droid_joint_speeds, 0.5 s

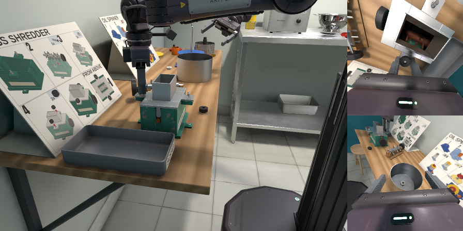R joints -19 32 21 81 -72 15 154, 398 -307 184, 54 74 -41, 84 -42 35, 110. L joints 15 3 3 71 -24 -87 45, 522 237 111, -1 1 -100, -42 91 1, 29. Torso joints 947. Base. Camera 247 871 351, 25 -87 -43, -96 -28 1

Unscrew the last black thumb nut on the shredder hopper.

[0.00, 0.00, 0.00, 0.00, 0.00, 0.00, 0.00, 0.00, -0.02, -0.11, -0.07, 0.04, 1.00, -0.02, 1.05, 0.84, 0.000, 0.000, 0.000, 0.000]
